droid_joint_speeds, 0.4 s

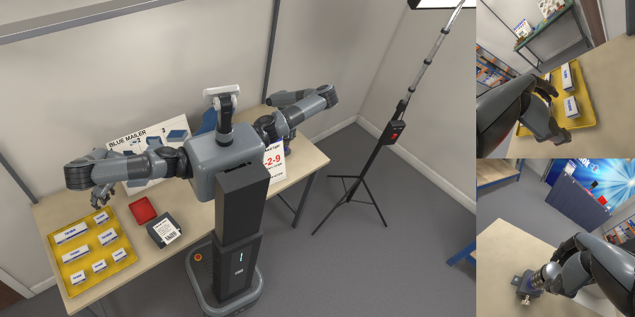R joints 71 111 -104 121 105 -88 -161, 274 -501 1011, 1 -1 -100, -100 5 -1, 31, tips 17 20 123, 25 68 124, 6 67 124, -13 41 64. L joints 74 113 -110 121 -114 82 -32, 279 490 996, 0 0 -100, 48 -88 0, 71, tips 17 -3 124, 27 -90 125, 6 -90 125, -13 -40 67. Torso joints 785. Base. Camera -695 363 2290, 56 -32 -76, -44 -89 5

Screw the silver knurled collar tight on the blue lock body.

[-0.05, 0.04, 0.04, -0.41, 0.80, 0.21, 0.69, 0.83, 0.001, 0.011, -0.004, -0.001, -0.009, -0.002, 0.000, -0.006, 0.000, 0.000, 0.000, -0.011, 0.00, 0.00, 0.00, 0.00, 0.00, 0.00, 0.00, 0.26, 0.000, 0.000, 0.000, 0.000, 0.000, 0.000, 0.000, 0.000, 0.000, 0.000, 0.000, 0.000, 0.000, 0.000, 0.000, 0.000]
